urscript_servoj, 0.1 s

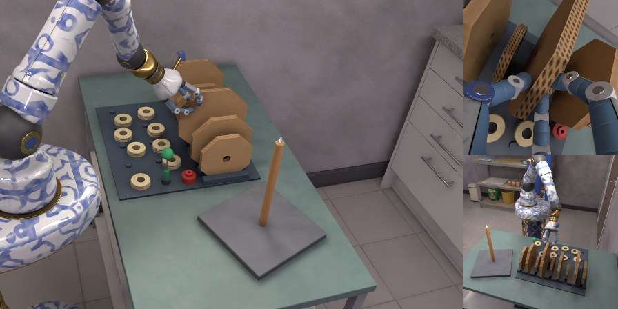R joints -32 39 12 113 -102 37 -134, 554 273 180, 71 -5 -71, -7 -100 -1, 20, tips 0 -20 148, 16 9 146, -13 8 148. Torso joints 580. Base. Camera 43 -947 1091, 37 68 -63, 91 -39 11
servoj([-0.5633, 0.6765, 0.2078, 1.9669, -1.7771, 0.6500, -2.3442])
rq_move(219)
set_thumb([0.000, -0.020, 0.148])
set_index([0.016, 0.009, 0.146])
set_middle([-0.013, 0.008, 0.148])
set_torso([0.580])
set_base([0.000, 0.000, 0.0000])

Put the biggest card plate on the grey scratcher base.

servoj([-0.5636, 0.6771, 0.2077, 1.9667, -1.7780, 0.6504, -2.3433])
rq_move(248)
set_thumb([0.000, -0.018, 0.147])
set_middle([-0.005, 0.003, 0.146])
